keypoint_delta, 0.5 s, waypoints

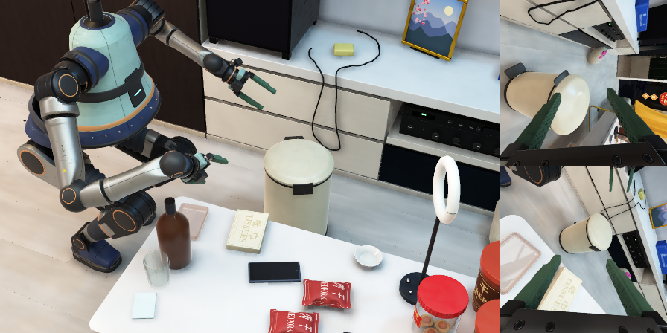R -118 1245 1399, 39 67 63, 74 -64 23, 80. L 48 1346 1899, 82 53 -21, 51 -85 -13, 80. Camera 1857, 0 66 75, 100 1 0

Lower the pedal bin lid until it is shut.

done
